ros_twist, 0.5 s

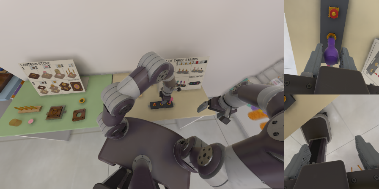R 295 -272 276, 1 0 -100, 0 -100 0, 94. L 386 -26 102, 0 -1 -100, 94 33 0, 37. Base. Camera 5 21 784, 47 17 -87, 33 -94 0

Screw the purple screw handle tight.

right_twist: {linear: {x: 0.000, y: 0.000, z: 0.000}, angular: {x: 0.00, y: 0.00, z: 0.00}}
right_gripper: {position: 0.094}
left_twist: {linear: {x: 0.000, y: 0.000, z: 0.001}, angular: {x: 0.00, y: 0.01, z: 0.06}}
left_gripper: {position: 0.018}
cmd_vel: {linear: {x: 0.000, y: 0.000}, angular: {z: 0.000}}
